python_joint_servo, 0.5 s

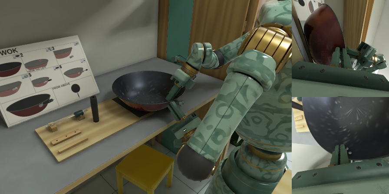R joints 58 -4 -76 109 67 -115 -45, 371 156 99, 36 39 -85, 0 -91 -42, 3. L joints 24 45 -91 103 31 111 -13, 350 173 78, 80 -20 56, -59 -12 80, 7. Torso joints 287. Base. Camera 24 830 537, 49 -71 -50, -82 -57 1
right.servo_j([1.015, -0.068, -1.322, 1.910, 1.161, -2.014, -0.779])
right.gripper.move(0.003)
left.servo_j([0.425, 0.793, -1.580, 1.805, 0.535, 1.937, -0.232])
left.gripper.move(0.007)
torso.move(0.287)
base.move(0.000, 0.000, 0.000)

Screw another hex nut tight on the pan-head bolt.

right.servo_j([1.017, -0.068, -1.321, 1.908, 1.162, -2.013, -0.780])
right.gripper.move(0.014)
left.servo_j([0.438, 0.794, -1.597, 1.806, 0.540, 1.944, -0.171])
left.gripper.move(0.022)
